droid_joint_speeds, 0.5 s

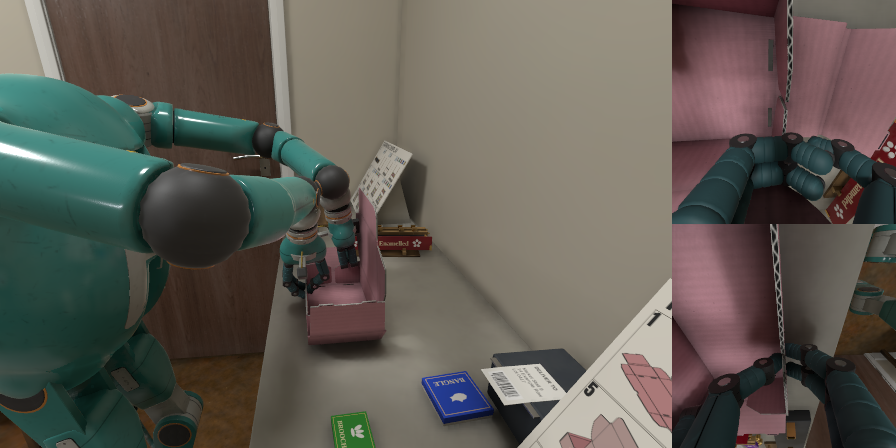R joints 81 38 -80 100 81 -62 -103, 416 15 48, 1 30 -95, -100 -2 -1, 0, tips 0 -7 144, 12 7 146, -12 7 145. L joints 81 36 -79 84 68 -84 -22, 522 112 38, 17 18 -97, -3 98 18, 0, tips 0 31 129, 12 22 95, -12 20 96. Torso joints 482. Base. Camera 430 -646 425, 8 94 -33, 100 -9 -2

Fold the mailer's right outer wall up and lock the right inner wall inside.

[0.00, 0.00, 0.00, 0.00, 0.00, 0.00, 0.00, 1.00, 0.000, 0.000, 0.000, 0.000, 0.000, 0.000, 0.000, 0.000, 0.000, 0.00, 0.00, 0.00, 0.01, 0.00, 0.00, 0.00, 1.00, 0.000, 0.000, 0.000, 0.000, 0.000, -0.002, 0.000, 0.002, -0.004, 0.000, 0.000, 0.000, 0.000]
